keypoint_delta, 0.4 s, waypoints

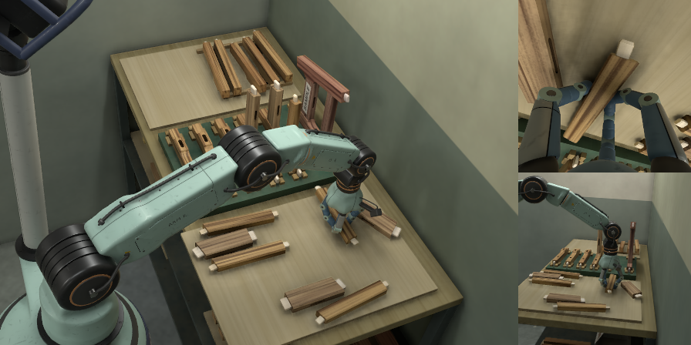R 295 1288 1065, 0 100 0, -93 0 -37, 21, tips 0 -28 146, 6 13 140, -6 13 140. Base. Camera 1315, 5 72 69, 100 -7 0

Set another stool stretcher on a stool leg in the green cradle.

R498477502489500492517500502t500533483i484481485m516481485
